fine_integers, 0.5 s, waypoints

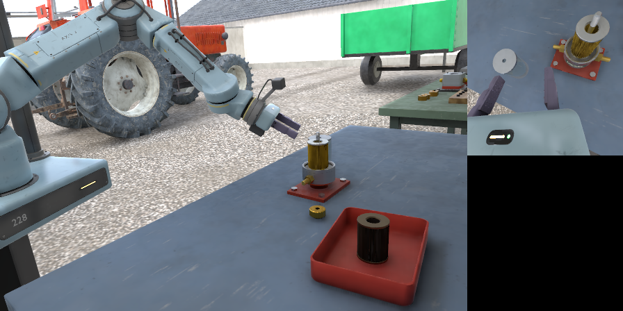R 630 354 110, 83 13 -54, 16 -99 1, 72. Base. Camera 850 -453 324, -41 86 -30, 91 40 -9
63039,35374,10953,-26845,-2175,-14756,7188,0,0,0

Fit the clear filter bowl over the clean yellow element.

62243,40588,9538,-26384,-3216,-14636,7189,8,0,-3
